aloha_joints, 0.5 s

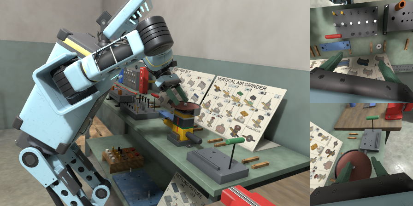R joints 151 16 -106 121 -99 101 137, 470 -106 194, 59 -41 -70, -60 -80 -4, 58. L joints 152 79 -88 122 -65 115 -119, 347 386 255, 2 1 -100, -21 98 0, 106. Torso joints 385. Base. Camera 379 -1048 407, -2 97 -24, 100 3 7
[2.655, 1.375, -1.531, 2.126, -1.136, 2.012, -2.079, 0.96, 2.634, 0.276, -1.858, 2.109, -1.730, 1.766, 2.384, 0.53, 0.385, 0.000, 0.000, 0.000]

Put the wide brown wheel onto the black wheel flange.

[2.655, 1.374, -1.532, 2.125, -1.136, 2.012, -2.080, 0.96, 2.677, 0.297, -1.813, 2.082, -1.685, 1.790, 2.322, 0.57, 0.385, 0.000, 0.000, 0.000]
